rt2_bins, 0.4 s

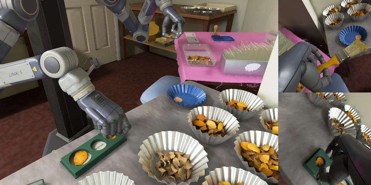R 483 -255 24, 0 0 -100, 98 19 0, 17, tips 17 25 106, 17 70 108, 7 44 73, -10 41 62, -22 40 57. L 414 240 165, -1 -26 -97, -100 5 0, 4, tips 19 -33 106, 18 -58 108, 6 -45 62, -10 -43 56, -22 -42 51. Base. Camera 787 -550 405, -49 71 -51, 83 56 -2

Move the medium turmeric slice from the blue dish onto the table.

0 147 179 144 128 128 157 127 128 113 142 127 142 143 128 128 128 127 128 129 128 128 129 128 128 128 128 128 128 255 128 128 128 128 128 128 128 128 128 128 128 128 128 128 128 128 128 128
